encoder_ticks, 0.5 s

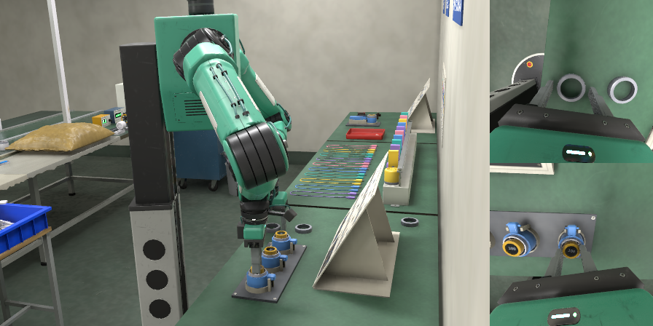R joints 40 64 -115 135 20 -66 99, 176 -270 71, -1 1 -100, -10 -99 -1, 34. L joints 33 32 -104 118 -156 93 -8, 225 129 17, 6 21 -98, 96 -29 0, 71. Torso joints 835. Base. Camera 195 -1530 684, -3 96 -26, 100 2 -5
2507,2781,744,3584,2271,1296,3170,34,2429,2412,860,3390,271,3102,1957,71,835,0,0,2048

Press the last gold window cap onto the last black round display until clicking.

2507,2786,747,3594,2273,1290,3170,24,2429,2412,860,3392,271,3103,1957,71,834,0,0,2048
